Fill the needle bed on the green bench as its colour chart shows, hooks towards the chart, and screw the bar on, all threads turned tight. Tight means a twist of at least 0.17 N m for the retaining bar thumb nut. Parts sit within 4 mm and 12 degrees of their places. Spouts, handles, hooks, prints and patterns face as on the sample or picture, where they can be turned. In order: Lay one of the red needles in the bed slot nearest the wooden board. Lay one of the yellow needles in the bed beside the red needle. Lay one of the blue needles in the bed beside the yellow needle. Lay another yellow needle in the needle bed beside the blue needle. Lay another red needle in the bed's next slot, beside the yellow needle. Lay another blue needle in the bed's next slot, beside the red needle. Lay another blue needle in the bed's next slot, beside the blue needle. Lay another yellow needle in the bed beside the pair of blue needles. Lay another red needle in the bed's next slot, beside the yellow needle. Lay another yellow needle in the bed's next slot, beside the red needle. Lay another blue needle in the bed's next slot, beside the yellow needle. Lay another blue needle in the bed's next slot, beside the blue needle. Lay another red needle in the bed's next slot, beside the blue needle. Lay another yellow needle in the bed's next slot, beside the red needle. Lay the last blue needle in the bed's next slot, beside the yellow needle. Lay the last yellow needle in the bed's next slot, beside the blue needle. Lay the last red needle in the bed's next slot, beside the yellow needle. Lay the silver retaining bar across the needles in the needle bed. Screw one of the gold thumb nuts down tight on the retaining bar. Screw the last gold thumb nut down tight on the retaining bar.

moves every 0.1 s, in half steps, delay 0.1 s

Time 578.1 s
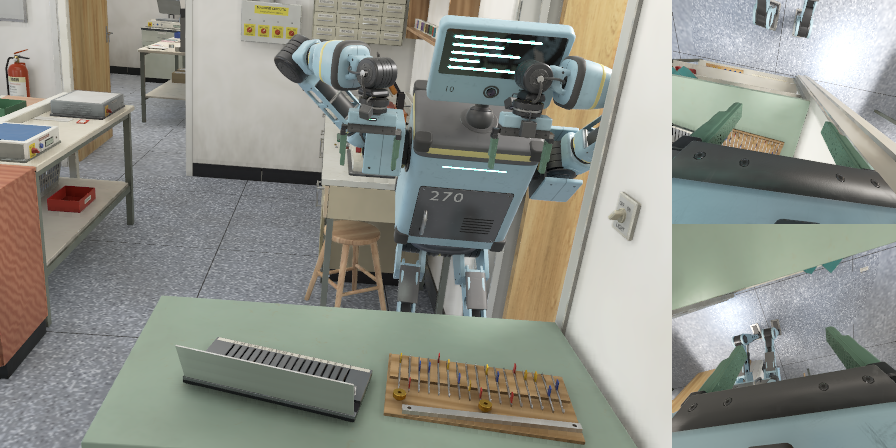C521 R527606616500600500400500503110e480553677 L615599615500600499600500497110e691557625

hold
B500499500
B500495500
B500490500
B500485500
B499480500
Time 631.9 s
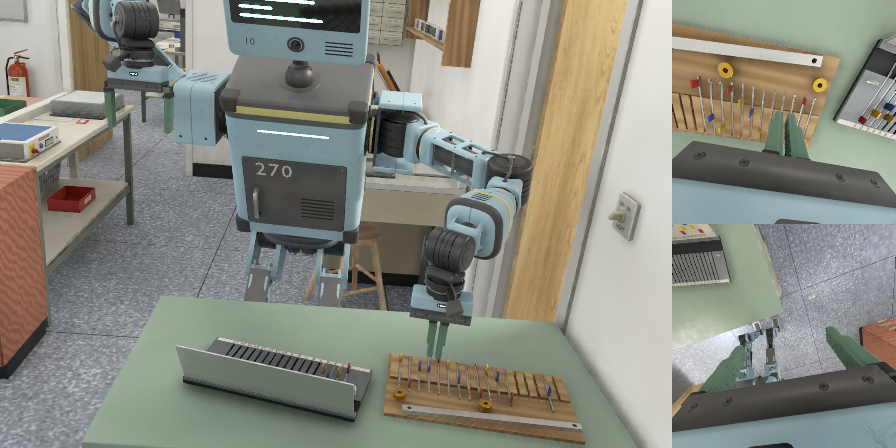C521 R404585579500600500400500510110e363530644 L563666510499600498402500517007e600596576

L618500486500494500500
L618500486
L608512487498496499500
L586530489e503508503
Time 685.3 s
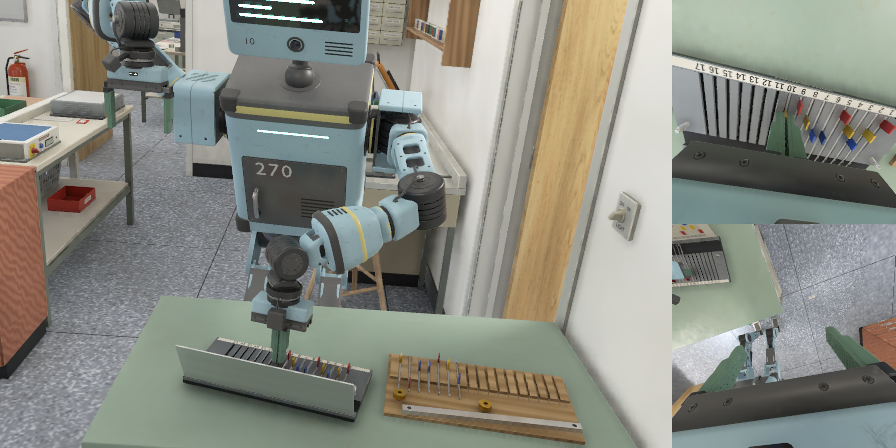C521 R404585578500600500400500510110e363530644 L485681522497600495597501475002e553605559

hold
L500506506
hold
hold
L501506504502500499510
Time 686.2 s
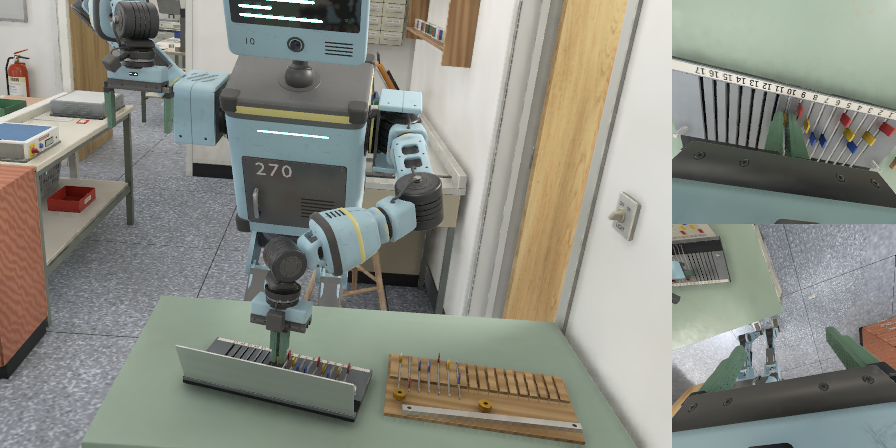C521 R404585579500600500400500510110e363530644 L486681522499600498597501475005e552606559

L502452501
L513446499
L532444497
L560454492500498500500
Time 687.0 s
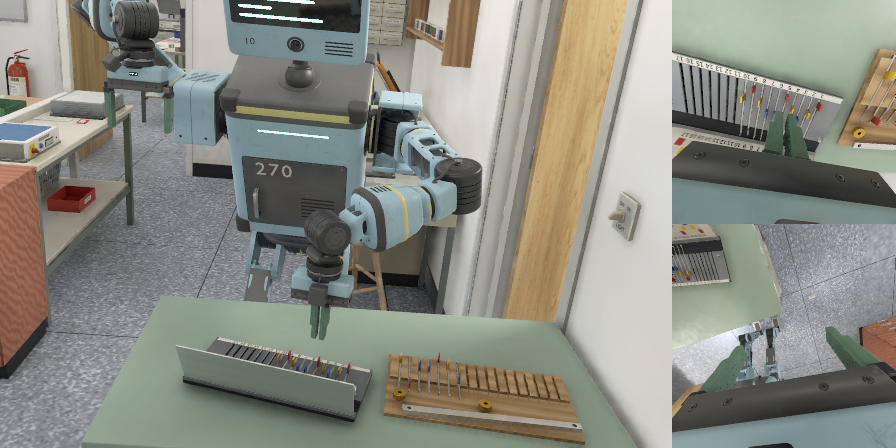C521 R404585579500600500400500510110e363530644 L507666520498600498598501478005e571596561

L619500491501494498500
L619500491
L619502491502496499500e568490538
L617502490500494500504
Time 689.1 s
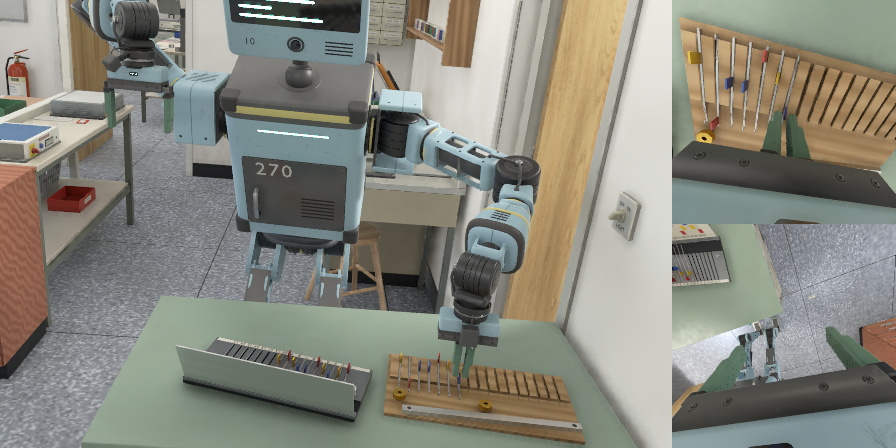C521 R404585579500600500400500510110e363530644 L575680516499600499599501487008e607599583

L500514500
L500504500500500500492
hold
hold
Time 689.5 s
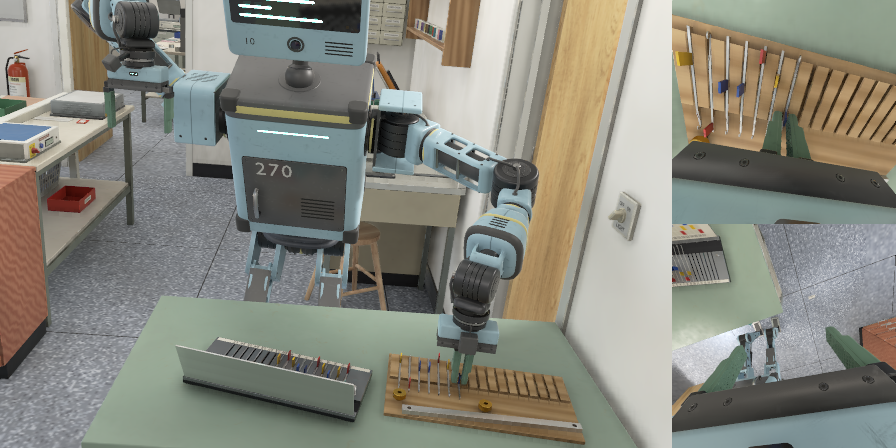C521 R404585579500600500400500510110e363530644 L575683516499600500599501487006e606601582

hold
L500498500
L500484500
L500470500
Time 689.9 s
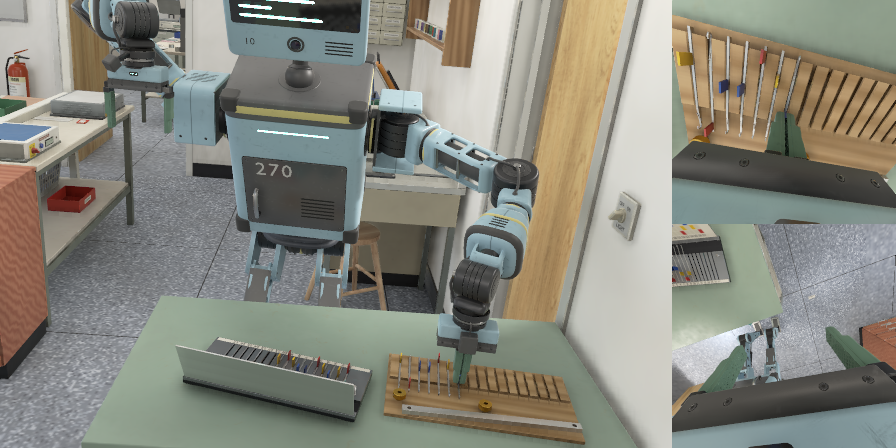C521 R404585579500600500400500510110e363530644 L575682516499600500599501487002e606601582

L498456499500498500500
L494450500500494500500
L477444500500480500500
L458448502500462500500
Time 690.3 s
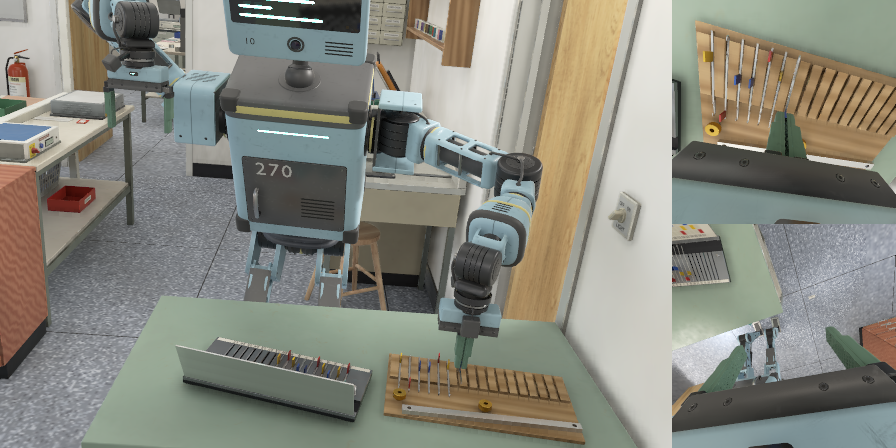C521 R404585579500600500400500510110e363530644 L574672516499600499600501491002e608597583

L437466503500444500500
L429486502502434499500e474492474
L425498501502430499500e466494467
L422500503500430500500
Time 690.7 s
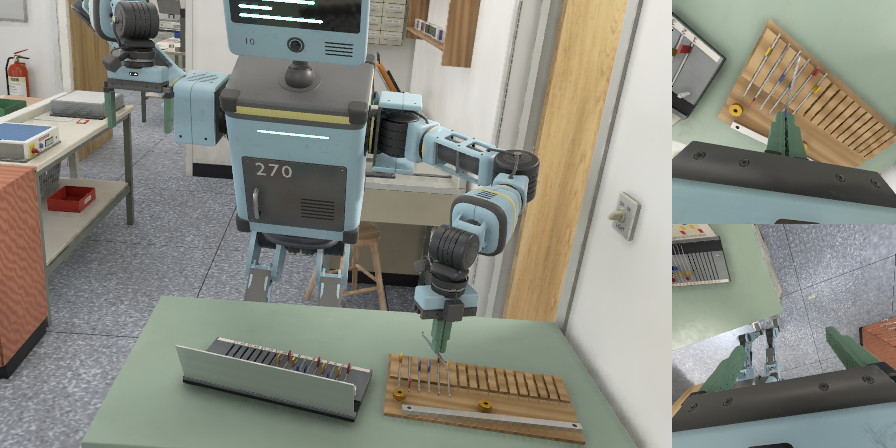C521 R404586579500600500400500510110e363530644 L561666517500600500594500533002e605595580

L422500503498430499500
L424500503500430500500
L424500503500430500500
L424500503500428500500
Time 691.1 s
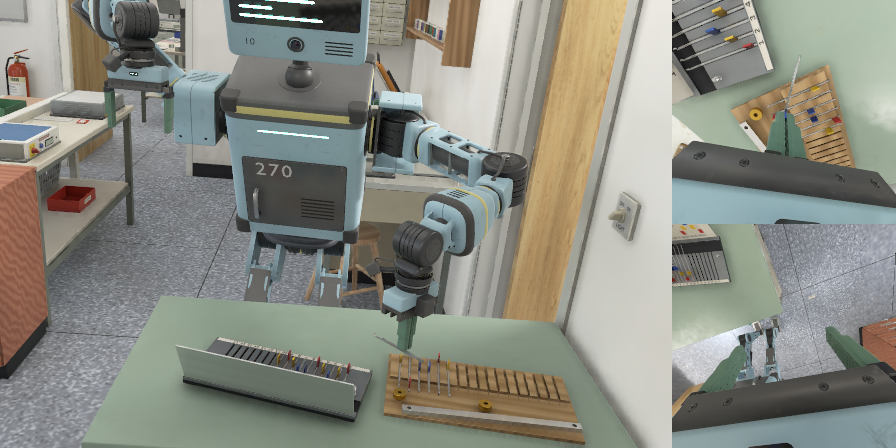C521 R404585579500600500400500510110e363530644 L544666517500600500566501575002e597595574

L424500503500428500500
L424500503500430500500
L424500503500430500500e449500473
L425500501500428500500e449498475
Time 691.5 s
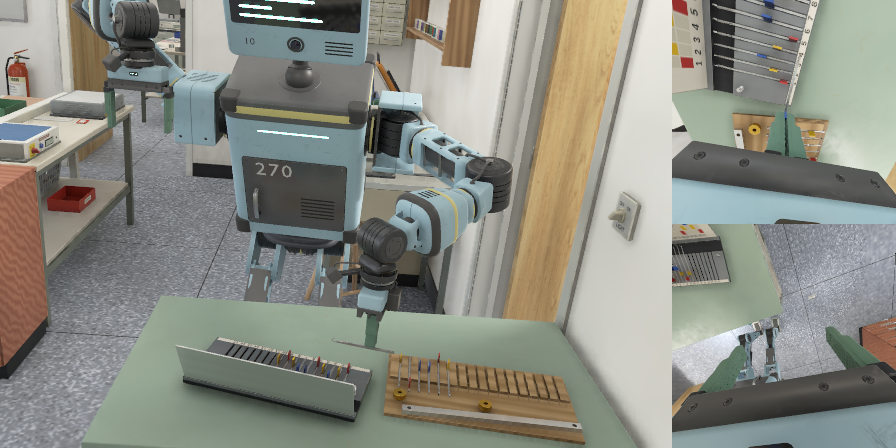C521 R404585579500600500400500510110e363530644 L528666518500600500519500598002e588597568

L423498501498428501500
L424502503498430499500
L425500501498430499500
L424500503499430502500
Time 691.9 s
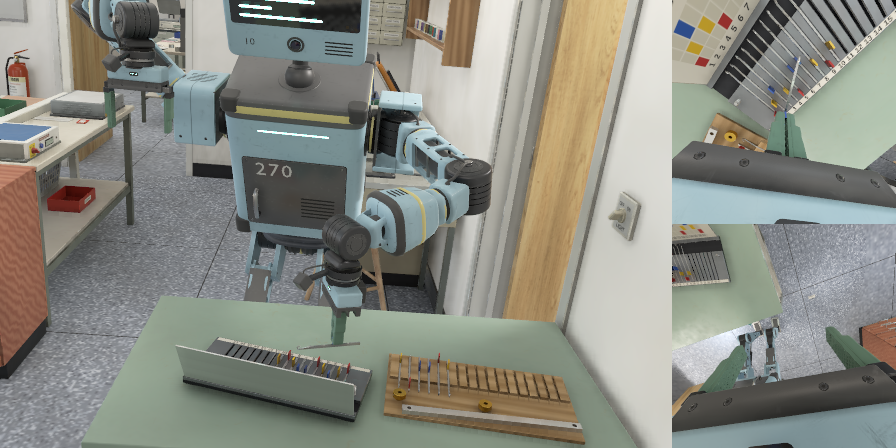C521 R404585579500600500400500510110e363530644 L512666518499600499468500595002e576597563

L422498503499428502500
L424500503500428500500
L425500501498430499500
L425504501498432499500
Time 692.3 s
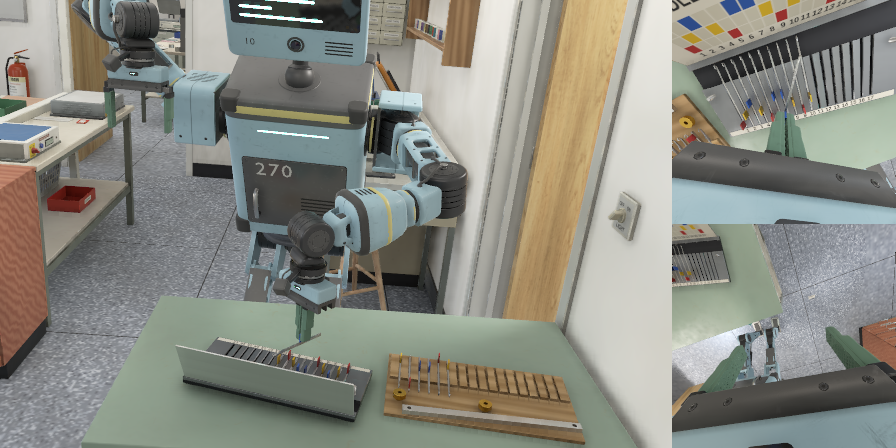C521 R404585579500600500400500510110e363530644 L495666519499600499424500565002e563599559

L431518501498436499500
L443536502498446501500
L466542503498468501500e461518499
L487536501500488500500
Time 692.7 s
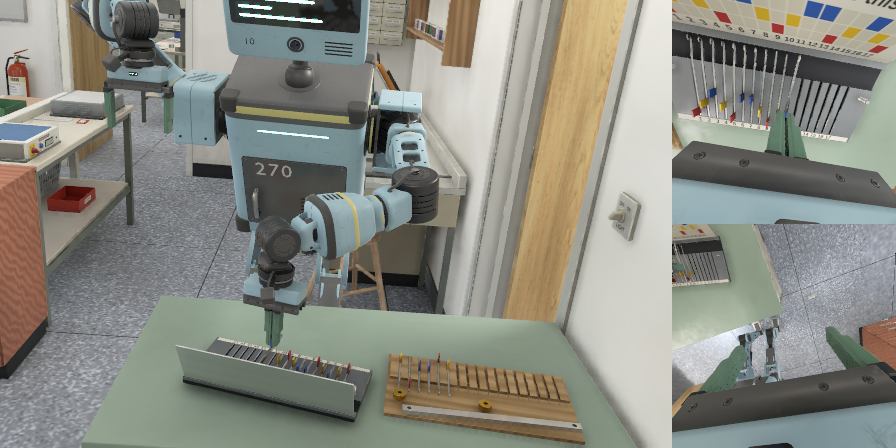C521 R404586579500600500400500510110e363530644 L481671520499600498404500528002e549602558

L498520499500496500500
hold
hold
hold
L499506496498500501500
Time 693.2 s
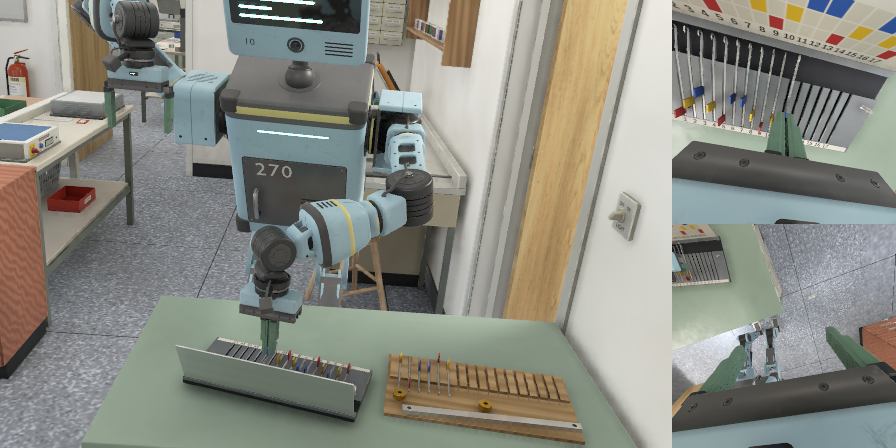C521 R404585579500600500400500510110e363530644 L481675520499600498403500525002e547604558

L500512494496500501500
L499516496496500501500
L499516498495500503500
L500518500496500501500
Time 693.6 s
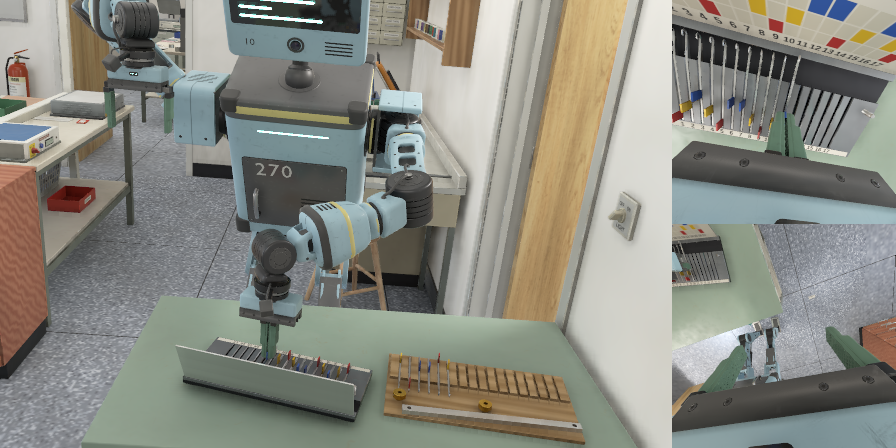C521 R404585579500600500400500510110e363530644 L481677519499600496403500525002e547605558

L502516501
L501510504
L502506509
L502506507504500499500
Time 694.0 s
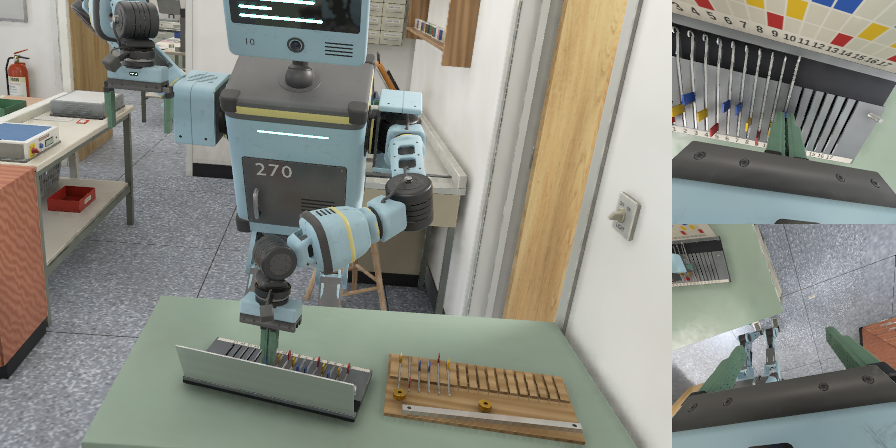C521 R404585579500600500400500510110e363531644 L481681519498600494403500525002e547606559

L501506502506500500500
L499506502509500498500
L499504502507500498500
hold
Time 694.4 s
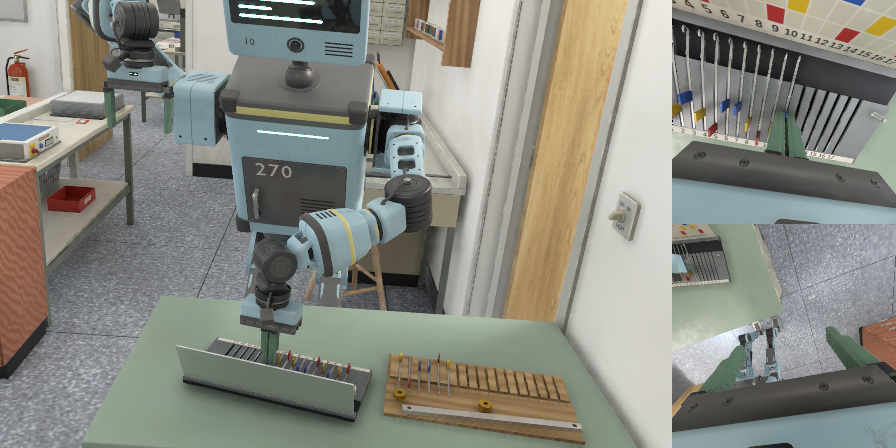C521 R404585578500600500400500510110e363531644 L481682519499600497403500525002e546607559

L499502502
hold
hold
L499500502500500500510
L499500502500500500506
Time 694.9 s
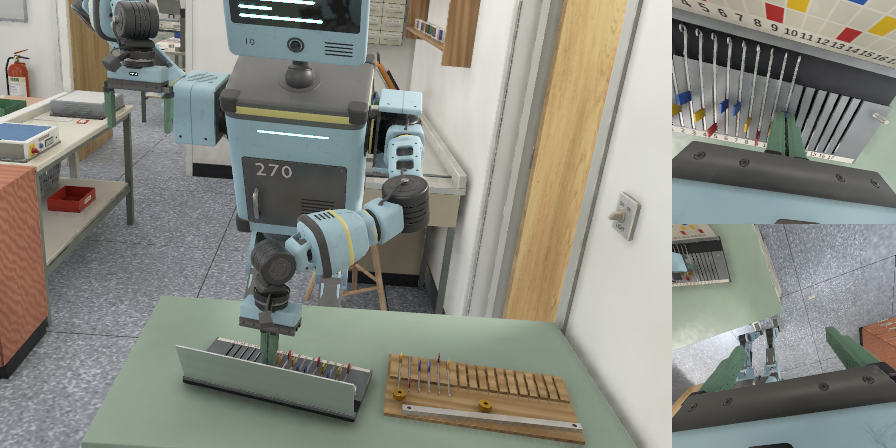C521 R404585579500600500400500510110e363530644 L481682519499600498403500525002e545608559

L500498500
L501486498
L501470498
L502456501
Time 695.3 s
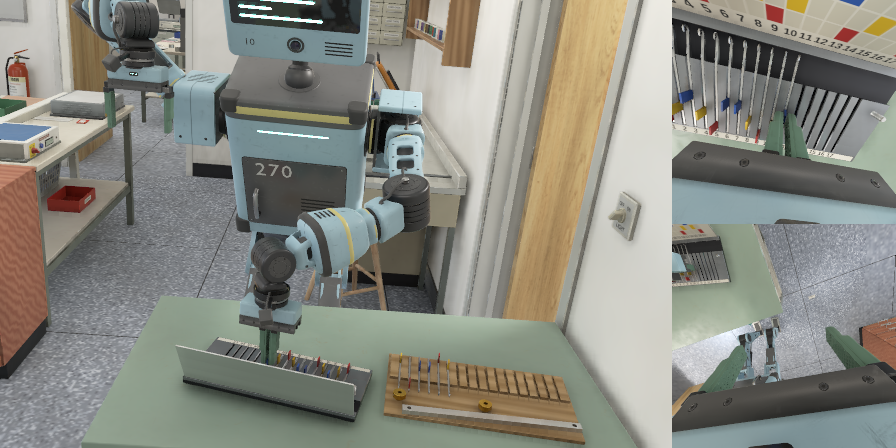C521 R404585579500600500400500510110e363531644 L481680519499600499403500525005e545607559

L508446502
L529444502
L553448505502498501500
L585466508502496501500
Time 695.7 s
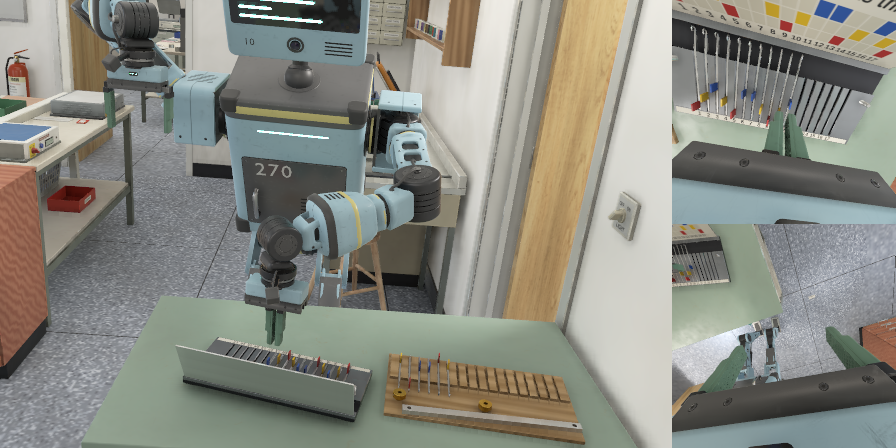C521 R404585579500600500400500510110e363530644 L485669520499600498403500525005e550601558

L609486511500494500500
L621498512502494499500
L623500513502494499500
L623500513502494501500e602488537
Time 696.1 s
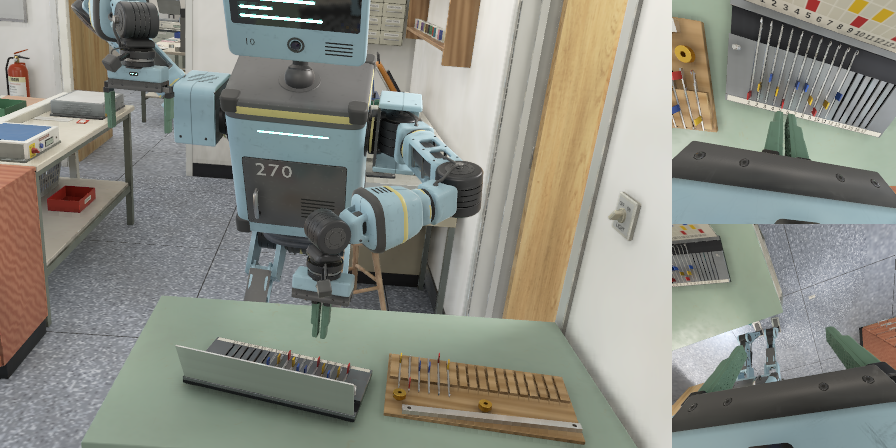C521 R404585579500600500400500510110e363531644 L511666522500600499402500520005e577598563

L623502513502494501503
L621500512
L623500514501496498503
L621500512501494498500
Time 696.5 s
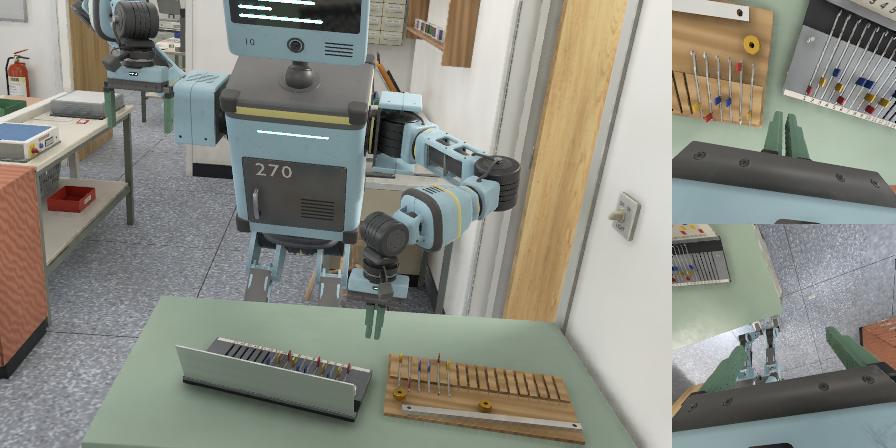C521 R404585579500600500400500510110e363531644 L535666525499600499402499517008e593596571

L619504511502494499500
L603518511502494501500e554496551
L578534510
L544540504
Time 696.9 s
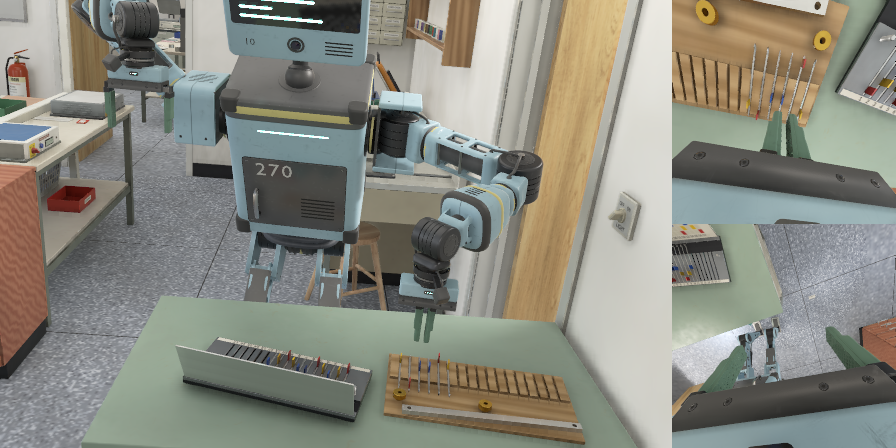C521 R404585579500600500400500510110e363531644 L558668527499600500401499513008e607596583

L516538501
L502522499
L500508500
hold
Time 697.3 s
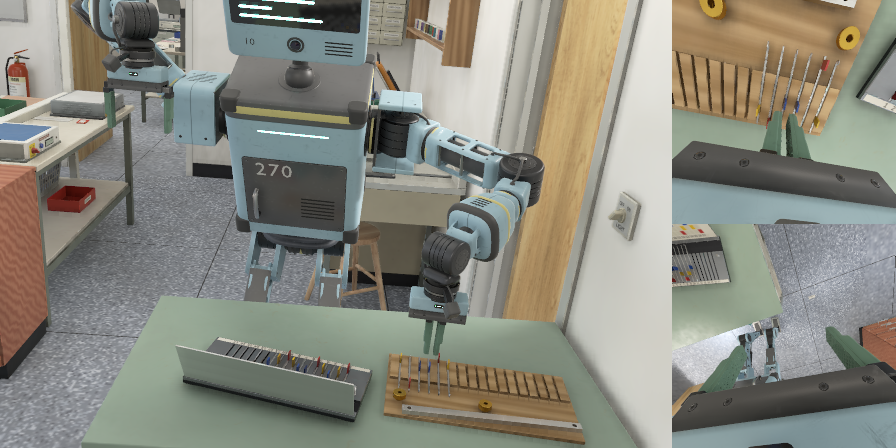C521 R404586579500600500400500510110e363530644 L562674528500600500401500513008e609598585

hold
L499508496
L499518489
L499526489499500498500
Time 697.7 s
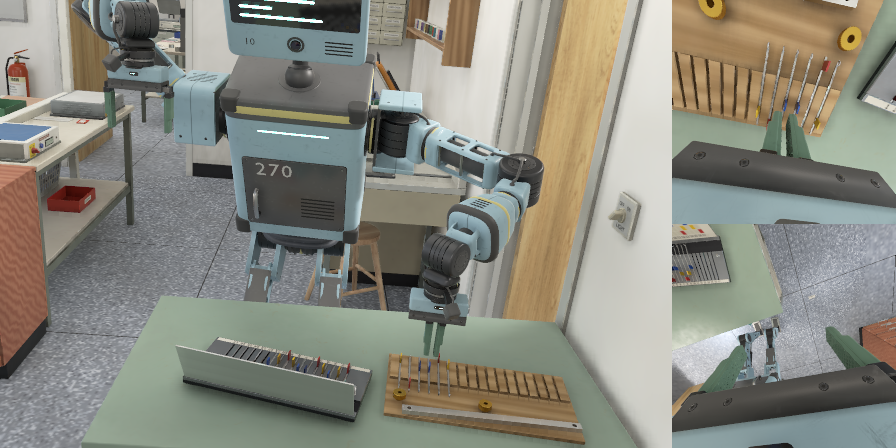C521 R404585579500600500400500510110e363530644 L562676527500600500401500513008e609599584

L498530491
L499528498
L500522500
L500512500
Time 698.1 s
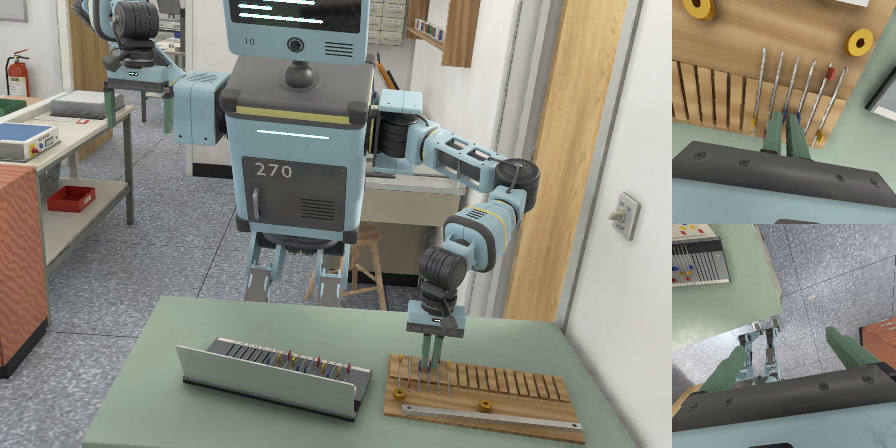C521 R404585579500600500400500510110e363530644 L562682526501600500401501513008e607601583

L500504500500500500492
hold
hold
hold
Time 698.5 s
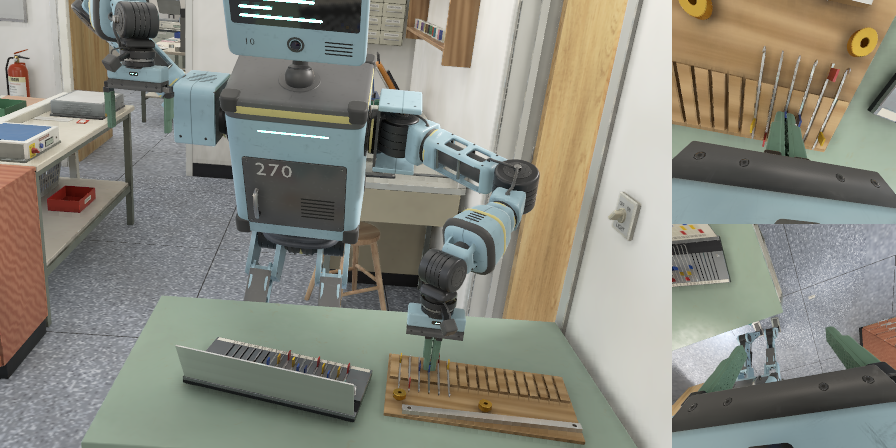C521 R404585579500600500400500510110e363530644 L562683526501600500401501513002e607601583

L500498500
L500484500
L498468499
L496454499
L492444498
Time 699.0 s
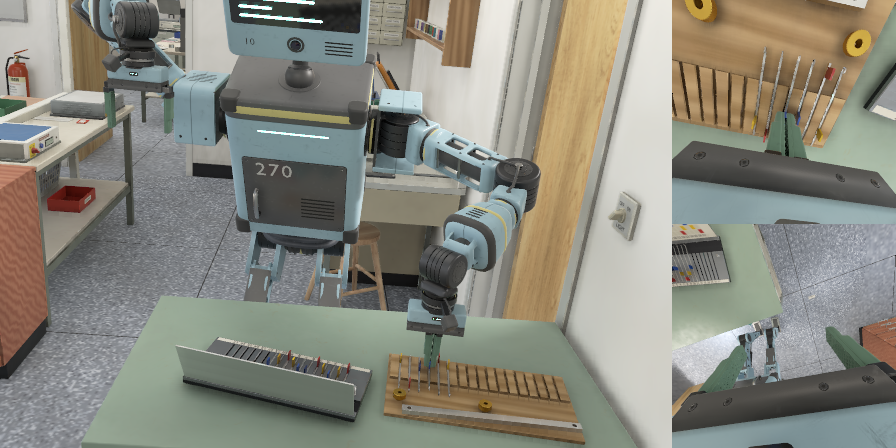C521 R404585579500600500400500510110e363530644 L562678526501600499401501513002e608599584

L470442497500502500500
L441450496e478478475
L408470494500504500500e454486456
L386488492500506500500e435498444
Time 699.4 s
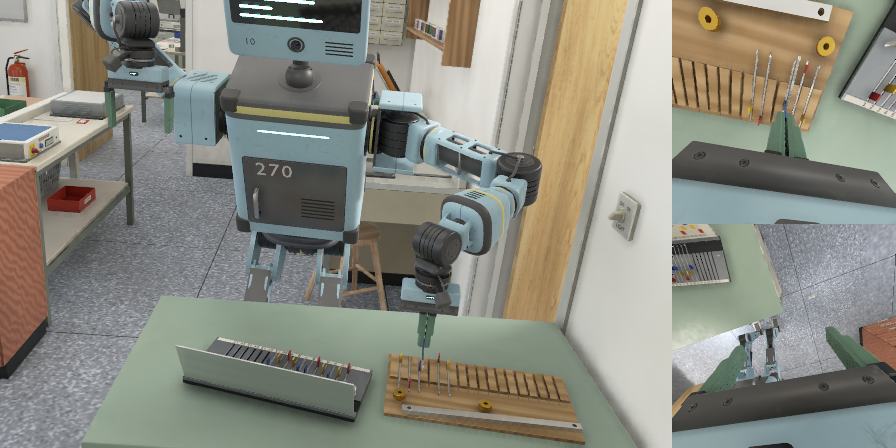C521 R404585579500600500400500510110e363530644 L555668525501600499401501514002e606596581

L374498491499506502500e422506440
L374502491499504502500
L374500491499504502500
L376500491500506500500
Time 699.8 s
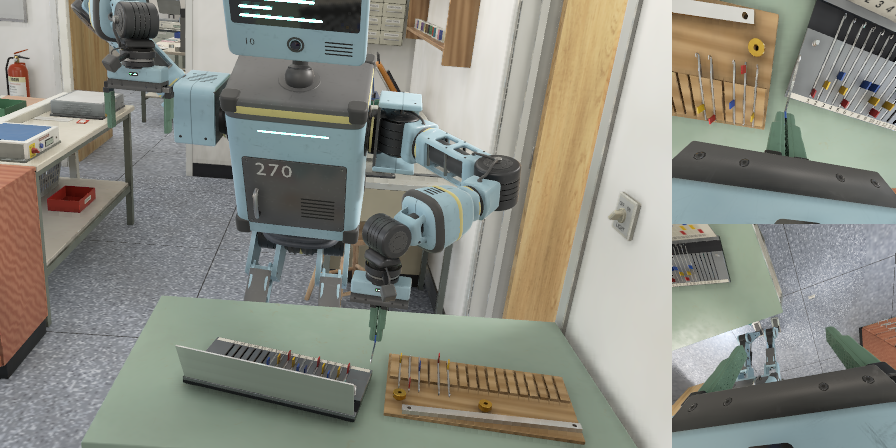C521 R404585579500600500400500510110e363530644 L529666523500600499402500518002e590596569

L374498491498506499500
L373500493498506501500
L373500493499506502500
L377504492e385504481
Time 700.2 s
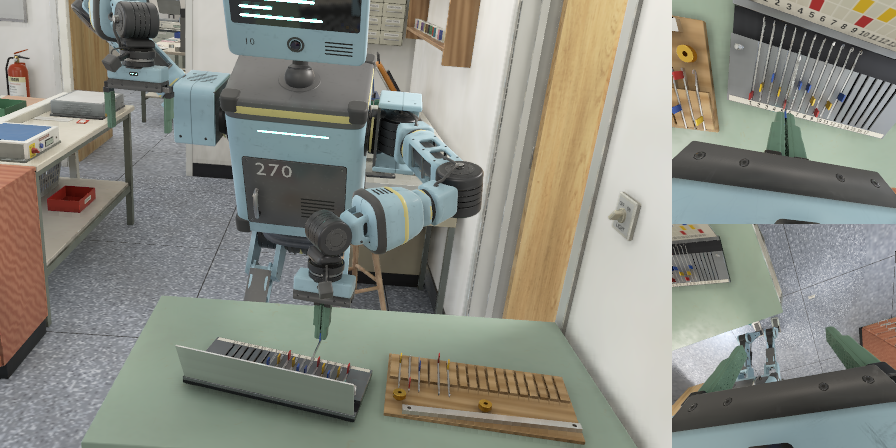C521 R404585579500600500400500510110e363530644 L502666522500600499402500522002e569599560

L394518492498504499500
L417532493498504501500
L451542496
L482538497
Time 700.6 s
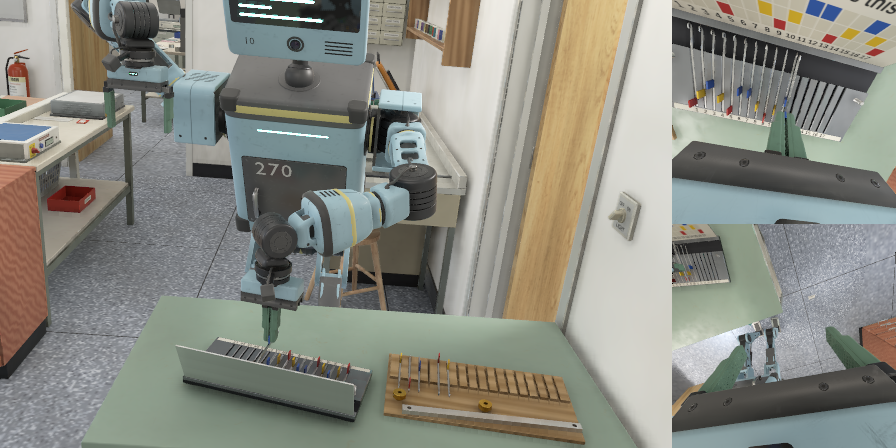C521 R403586579500600500400500510110e363530644 L479670520500600499403500525002e546601558

L498524499
hold
hold
L501506498498500499500
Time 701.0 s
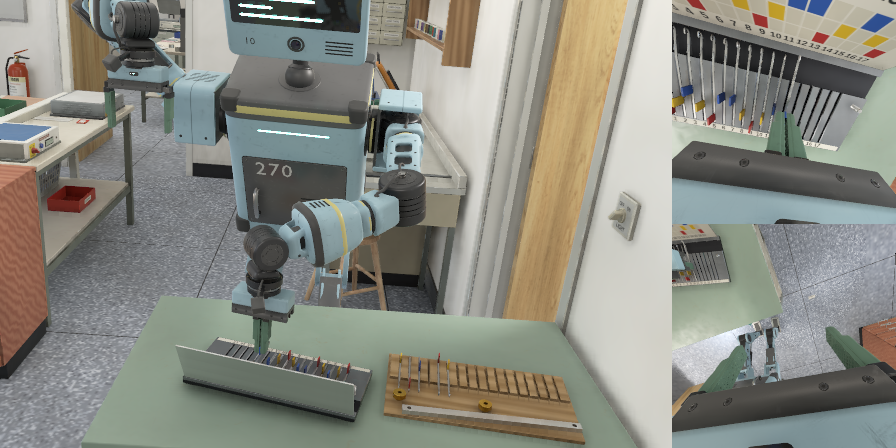C521 R404585579500600500400500510110e363530644 L477675520499600499403499525002e543604559

L501512498496500501500
L499516498493500502500
L499516498493500502500
L500516500
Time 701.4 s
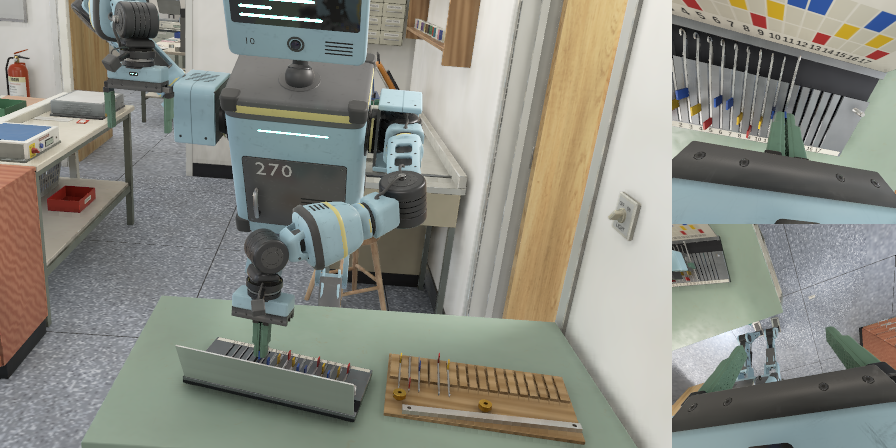C521 R404585579500600500400500510110e363530644 L477678519498600495403499525002e543605559

L502516501
L503512505
L502508509
L502506507502500499500
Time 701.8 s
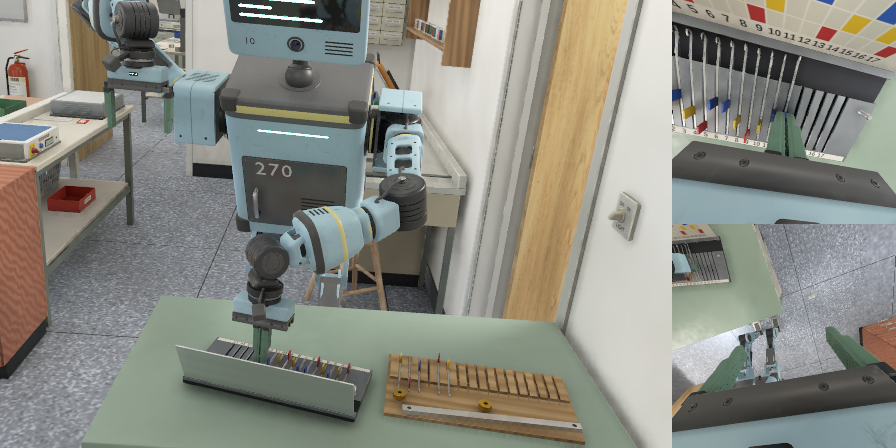C521 R404585579500600500400500510110e363530644 L477681520498600494403500525002e544607559

L501506502507500498500
L499506502509500498500
L499504502507500498500
hold
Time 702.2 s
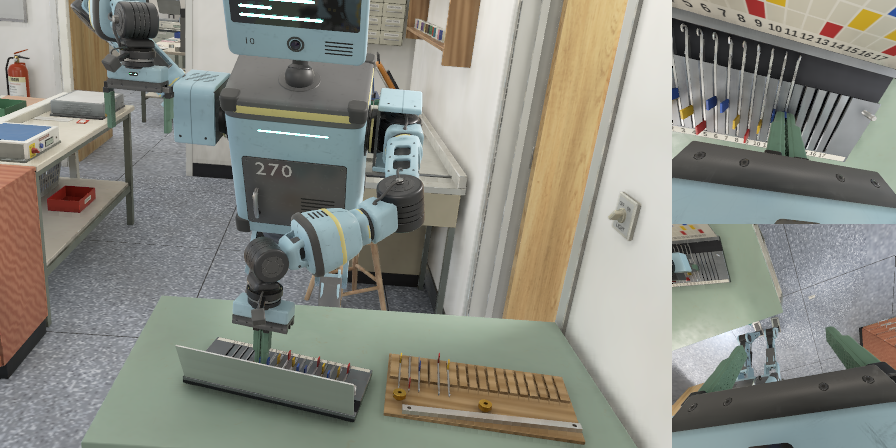C521 R404585579500600500400500510110e363530644 L477682520499600499403499525002e543608559

L499502502
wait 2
L499502502500500500510
L499502502500500500506
L499494502
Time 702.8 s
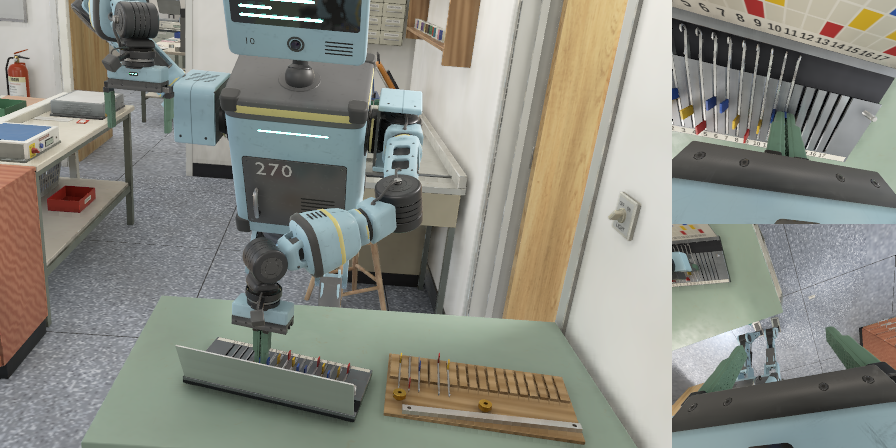C521 R404585579500600500400500510110e363530644 L477682520500600499403500525002e542608559

L501478498
L501462498
L502452501
L514444502
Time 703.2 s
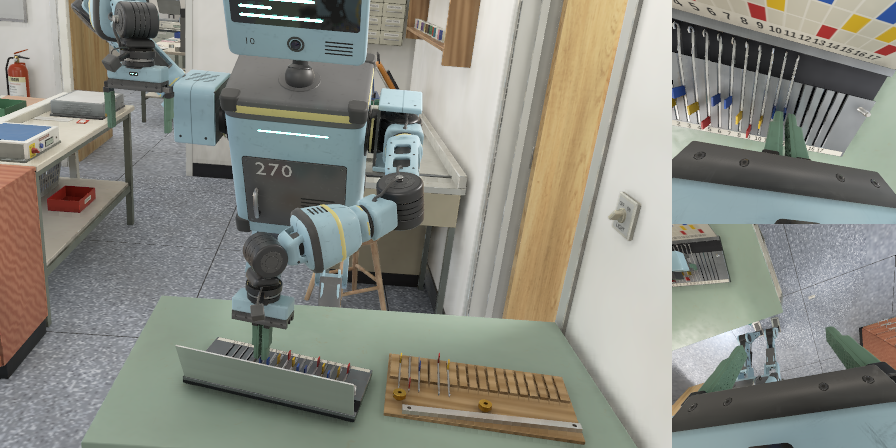C521 R404585579500600500400500510110e363530644 L477678521500600499403500525005e543606559

L536442506
L566456511500498500500
L595478517502496501500
L615494520502494501500
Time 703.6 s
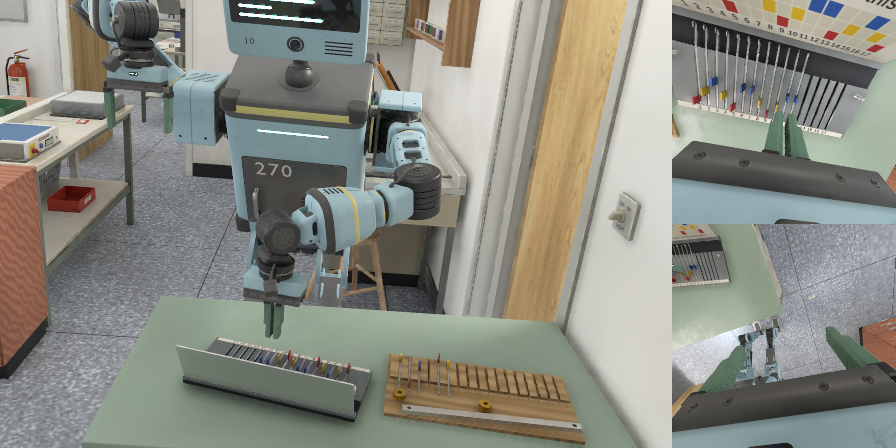C521 R404585579500600500400500510110e363530644 L487666522500600499403500524005e559599558

L621498522
L619500522501496498500e608486531
L619500522501494498500e604486538
L619500522502494501500e597490545
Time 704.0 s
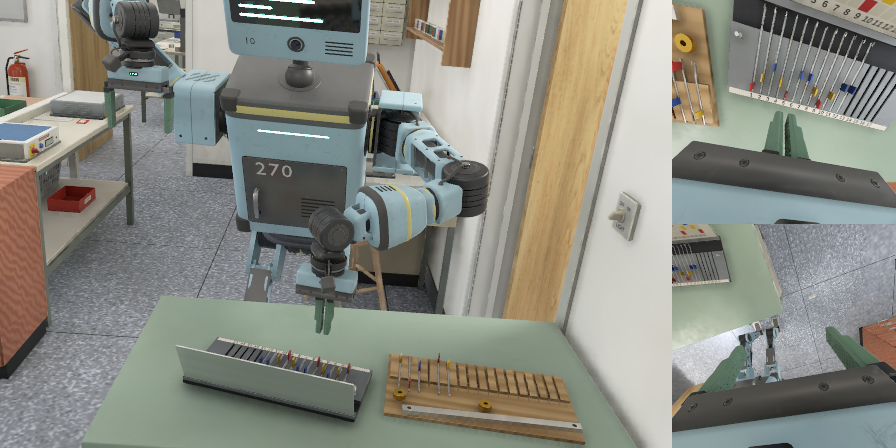C521 R404585579500600500400500510110e363530644 L510666526500600499402500521005e577597563

L621500522502496501500
L621500522502496499504
L619502522501496498500
L617500519500494500500
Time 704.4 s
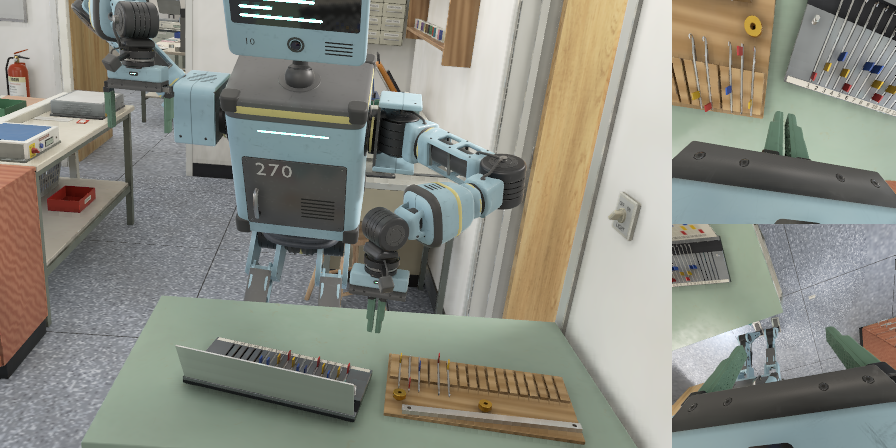C521 R404585579500600500400500510110e363530644 L539666532500600499401500517008e603595578

L619500522
L608510521502496499500
L587528515501496498500e538498548
L557540510
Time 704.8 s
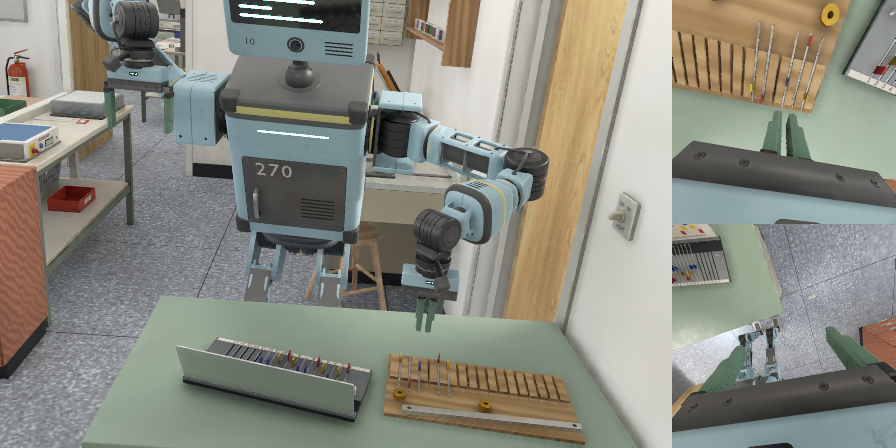C521 R404585579500600500400500510110e363530644 L560666535500600499401500514008e613595590

L528540504
L508530502
L500514500
hold
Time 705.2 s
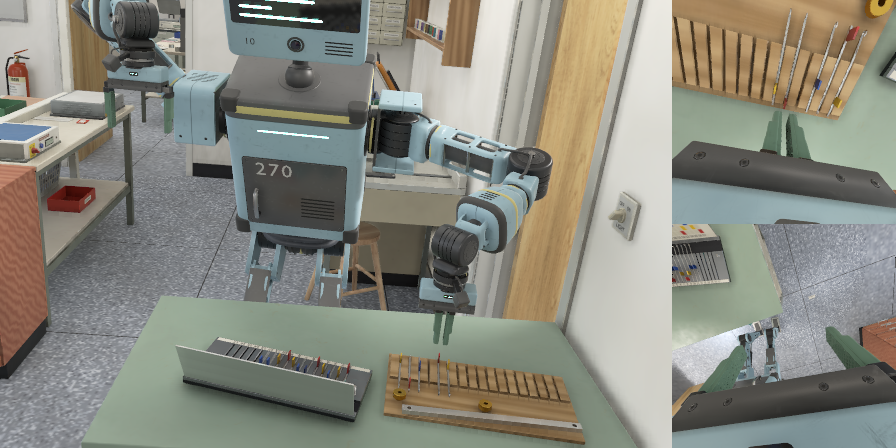C521 R404585579500600500400500510110e363530644 L568674537500600499401500513008e616596594

hold
L499508496
L499518489
L499526489
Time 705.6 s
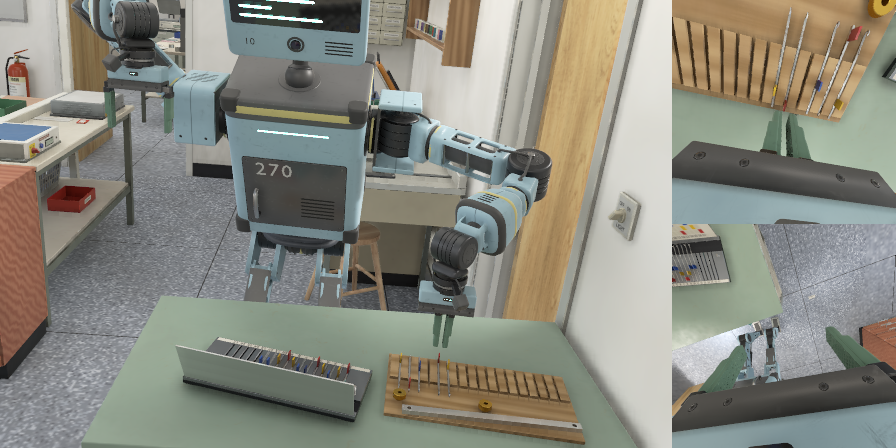C521 R404585579500600500400500510110e363530644 L568676536501600499401501513008e616597593

L498528493498500499500
L499528498
L501522498
L500512500
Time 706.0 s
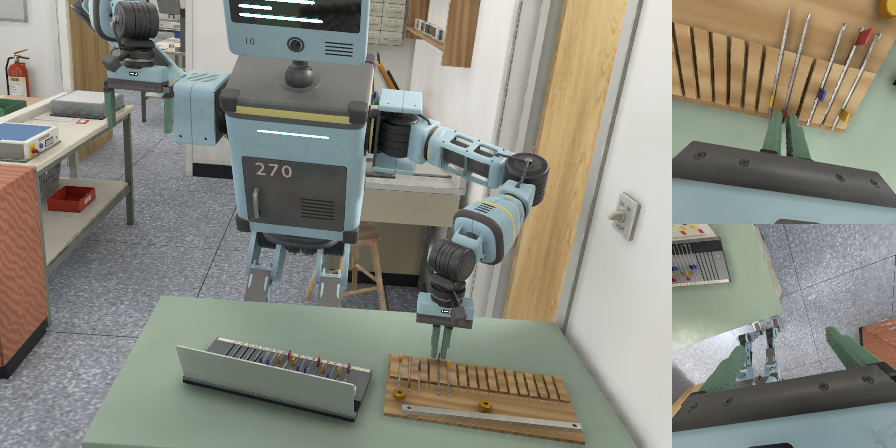C521 R404585579500600500400500510110e363530644 L568682535501600499401501513008e614599591

L500504500500500500492
hold
L500500500
hold
hold
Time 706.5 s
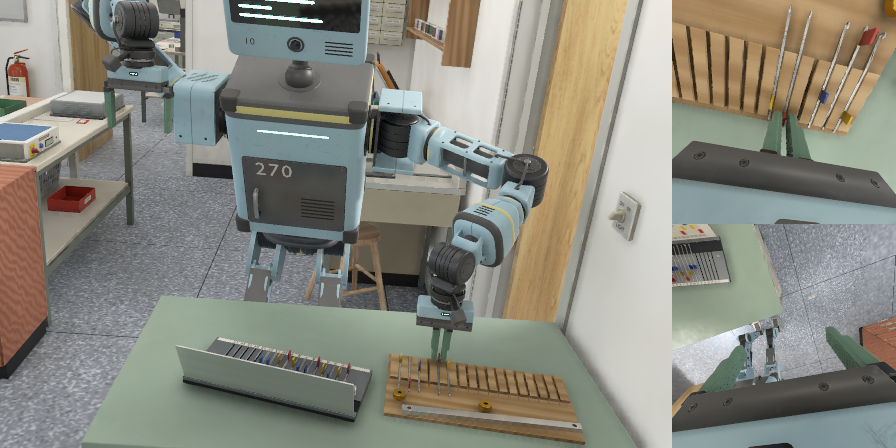C521 R404585579500600500400500510110e363530644 L568683535501600499401501513008e614600591

hold
L500498500
L500486500
L500470500
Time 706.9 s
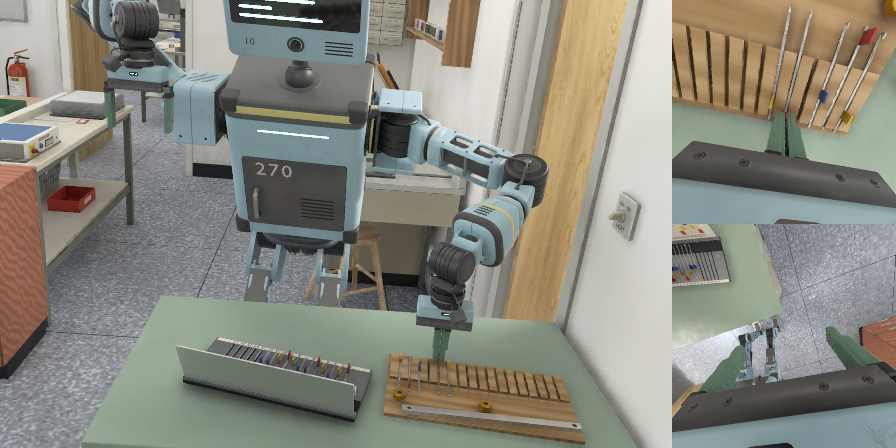C521 R404585579500600500400500510110e363530644 L568682535501600499401501513002e614600591

L498456499
L494448498
L475444499
L451446498502502501500e487480480
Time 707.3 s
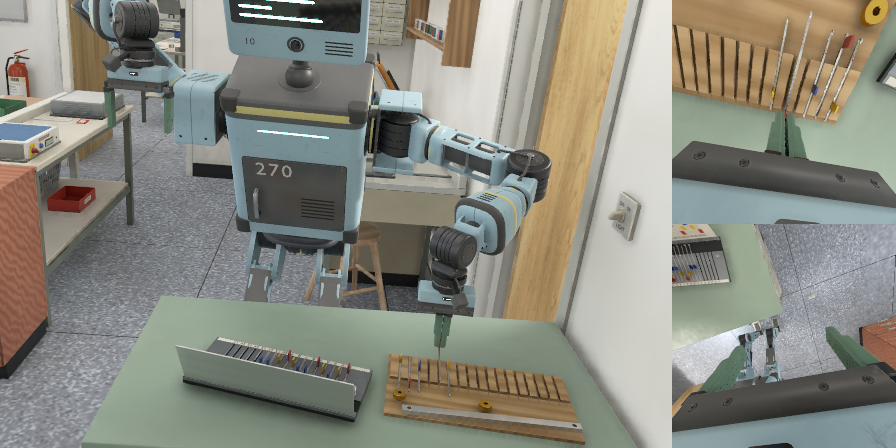C521 R404585579500600500400500510110e363530644 L567673535501600498401501513002e615597592

L418466495500504500500e465486455
L393486494500504500500
L381498495500504500500
L379500494500504500500
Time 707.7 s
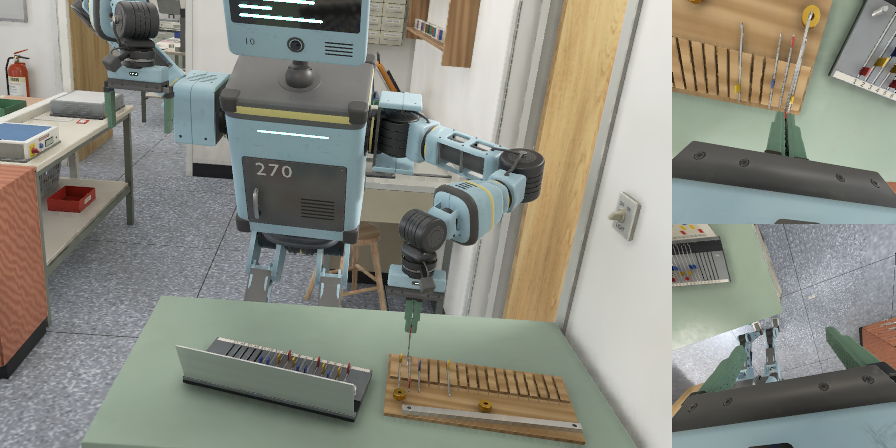C521 R404585579500600500400500510110e363530644 L548666534501600499401501516002e609595584

L379500494499504502500e419506435
L381500495499506502500e415502440
L379500494
L379500494500504500500
